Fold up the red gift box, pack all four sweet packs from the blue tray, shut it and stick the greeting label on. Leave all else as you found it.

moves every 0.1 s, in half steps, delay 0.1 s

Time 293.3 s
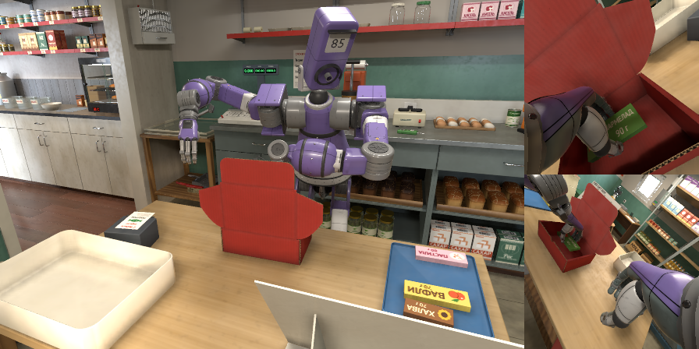C520 R439590537498600499507499400037t515521625i521573625m504573625r487573621e449539634 L502631480500600500534499594047t514485624i521423626m504423625r488424622e585583489

L502556500t501482497r500504499e503528508
L502544500e503522508
L502528500e502514504
hold
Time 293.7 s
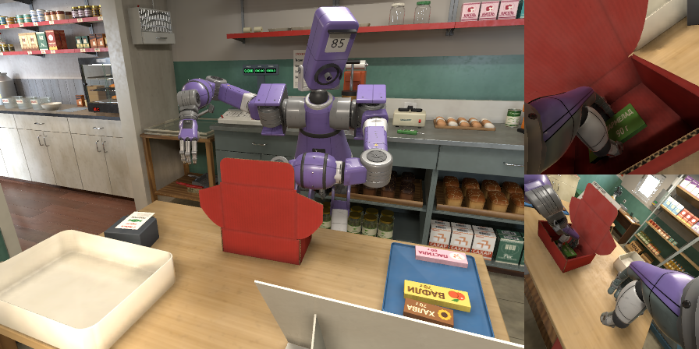C520 R439590537498600499507499400037t515521625i521573625m504573625r487573621e449539634 L502640480500600500534500594047t514485624i521423626m504423625r488425621e586588490

hold
L500502500
hold
Lt501491499i500505499m500502499r500501500
Lt500499500i500500501m500500501r500500501
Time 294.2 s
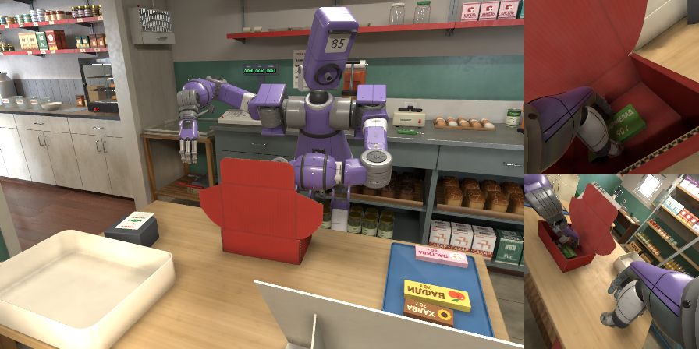C520 R439590537498600499507499400037t515521625i521573625m504573625r487573621e449539634 L502640480500600500534500594047t514486624i521423625m504423625r488425621e586588490

Lt500501500i500499500m500499500r500499500
Lt500501500i500498500m500498500r500498500
Lt500502500i500498500m500498500r500498499
Lt500502500i500497500m500497500r500497500
Lt500507500i500492500m500492500r500491500
